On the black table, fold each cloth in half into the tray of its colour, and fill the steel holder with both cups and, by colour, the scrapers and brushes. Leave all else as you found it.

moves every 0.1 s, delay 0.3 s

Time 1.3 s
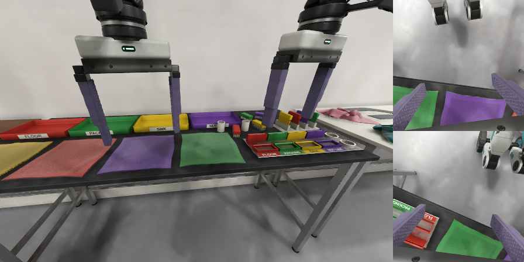C527 R556533328499600500408500461128e605494278 L472537315500600500408500461128e442485248 E477527

hold
E510500
E535501
E568502
E599504
E619504
E623504
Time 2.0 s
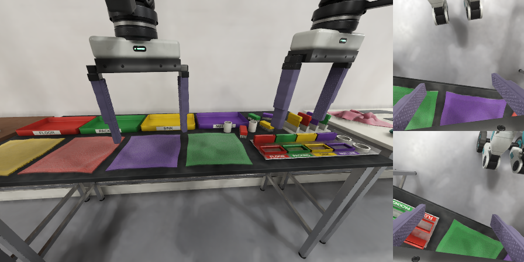C527 R568533320500600500404500473128e611494265 L483537318500600500404500473128e445485255 E484527

E609503
E579503
hold
hold
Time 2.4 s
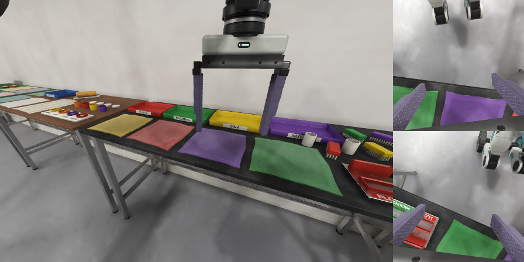C528 R602533281500600501402500518128e616493212 L524537316500600500402500517128e463484276 E510528

hold
hold
hold
hold
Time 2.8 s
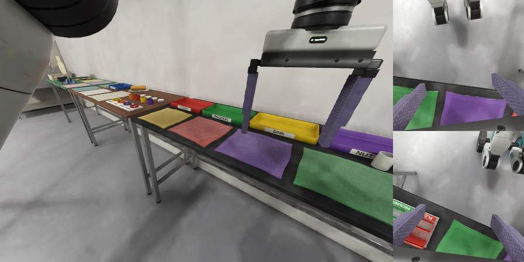C528 R610533259500600501407500538128e611493189 L542537309500600500407500537128e474484282 E522528

hold
E494500
E477500
E450500
E419500
E390500
E366500
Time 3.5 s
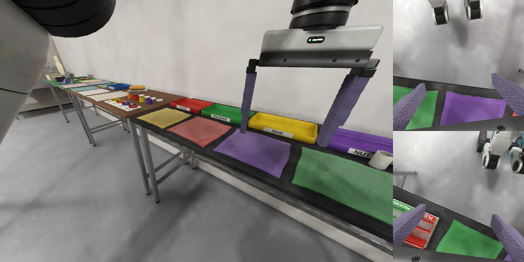C528 R610533262500600501406500535128e612493192 L540537310500600500406500535128e472484282 E520528

E350500
E344500
E347500
E358500
